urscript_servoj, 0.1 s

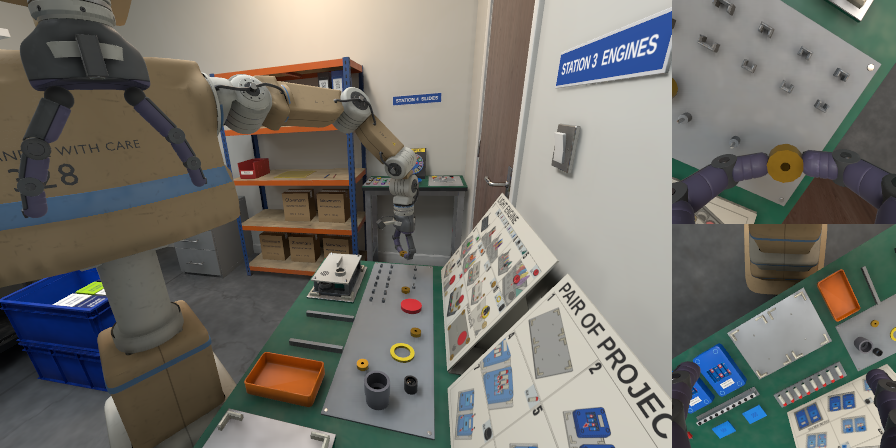R joints 134 -10 -91 85 -84 44 98, 284 10 1228, 0 0 -100, 0 100 0, 126, tips 0 -74 146, 0 74 147. L joints 33 90 -90 69 -34 17 52, 130 696 839, 0 1 -100, -90 44 0, 19, tips 0 19 129, 0 -17 130. Torso joints 603. Base. Camera 674 -28 1287, -72 60 -34, 66 75 -7
servoj([2.3399, -0.1798, -1.5837, 1.4864, -1.4666, 0.7610, 1.7026]) # right
rq_move(0) # right
set_thumb([0.000, -0.074, 0.146]) # right
set_index([0.000, 0.074, 0.147]) # right
servoj([0.5798, 1.5667, -1.5753, 1.2015, -0.5940, 0.2903, 0.9122]) # left
rq_move(216) # left
set_thumb([0.000, 0.019, 0.129]) # left
set_index([0.000, -0.017, 0.130]) # left
set_torso([0.603])
set_base([0.000, 0.000, 0.0000])

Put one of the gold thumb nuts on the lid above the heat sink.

servoj([0.5813, 1.6698, -1.5729, 1.3476, -0.5975, 0.2623, 1.2570]) # left
rq_move(245) # left
set_thumb([0.000, 0.014, 0.127]) # left
set_index([0.000, -0.008, 0.126]) # left
set_base([0.000, 0.000, 0.0001])
